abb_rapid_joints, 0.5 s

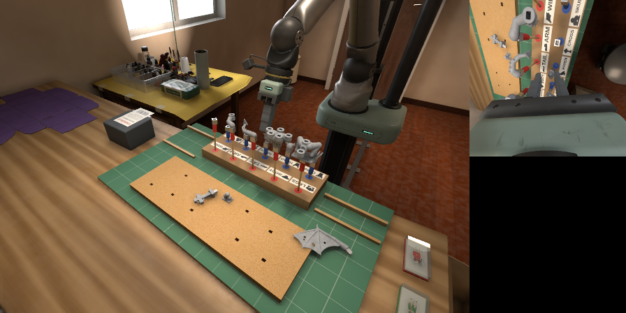R joints 15 22 3 99 1 44 -111, 591 -115 148, 26 -2 -96, -96 -14 -26, 26. Torso joints 449. Base. Camera 1122 138 491, -66 -44 -61, -56 83 0
MoveAbsJ [15.0,21.9,2.9,99.4,1.4,43.6,-111.3], vmax, fine, tool0;
g_MoveTo 25.5;
Set_torso [448.7];
Set_base [0.0,0.0,0.0];

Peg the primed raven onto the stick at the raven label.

MoveAbsJ [13.6,31.7,1.2,80.6,2.8,70.7,-101.1], vmax, fine, tool0;
Set_base [-0.2,0.0,0.0];
